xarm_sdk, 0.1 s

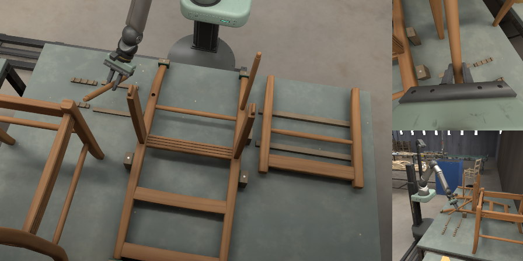R 619 -268 179, 63 -31 -72, -26 -95 18, 20. Camera 1312 177 1386, -43 -6 -90, -20 98 3
arm.set_servo_cartesian([619.1, -268.1, 179.0, 165.9, -42.4, -5.5])
arm.set_gripper_position(151)

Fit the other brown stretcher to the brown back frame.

arm.set_servo_cartesian([614.4, -224.8, 207.7, 163.5, -51.1, -4.8])
arm.set_gripper_position(0)
